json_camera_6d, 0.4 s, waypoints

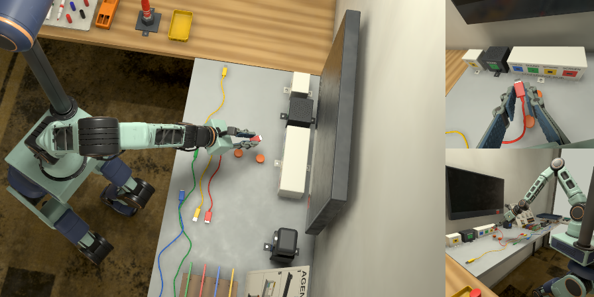R 89 -29 1741, 71 3 70, 30 89 -34, 20. Base. Camera 1721, 3 -37 -93
{"arm": {"position": [0.089, -0.029, 1.741], "rotation": [0.638, -0.448, -0.626, 0.296, 0.893, -0.338], "gripper": 0.020}, "base": [0.000, 0.000, 0.000]}

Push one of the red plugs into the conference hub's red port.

{"arm": {"position": [0.097, 0.061, 1.726], "rotation": [0.670, -0.271, -0.692, -0.004, 0.930, -0.369], "gripper": 0.000}, "base": [0.000, 0.000, 0.000]}
